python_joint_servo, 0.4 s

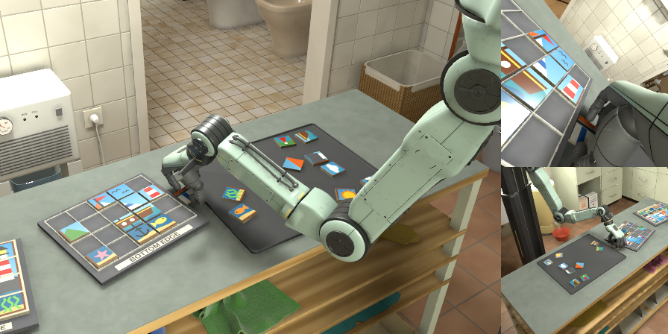R joints 1 18 94 -16 -79 9, 682 -59 9, -7 -15 -99, 96 -27 -3, 25, tips 22 26 129, 22 87 131, 8 53 89, -13 48 79. Torso joints 625. Base. Camera -22 860 891, 41 -71 -57, -85 -52 4
arm.servo_j([0.021, 0.323, 1.641, -0.278, -1.387, 0.161])
arm.gripper.move(0.025)
arm.move_thumb(0.022, 0.026, 0.129)
arm.move_index(0.022, 0.087, 0.131)
arm.move_middle(0.008, 0.053, 0.089)
arm.move_ring(-0.013, 0.048, 0.079)
torso.move(0.625)
base.move(0.000, 0.000, 0.000)

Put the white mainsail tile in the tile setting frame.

arm.gripper.move(0.010)
arm.move_thumb(0.022, 0.033, 0.127)
arm.move_index(0.023, 0.079, 0.129)
arm.move_middle(0.008, 0.053, 0.085)
arm.move_ring(-0.013, 0.048, 0.076)
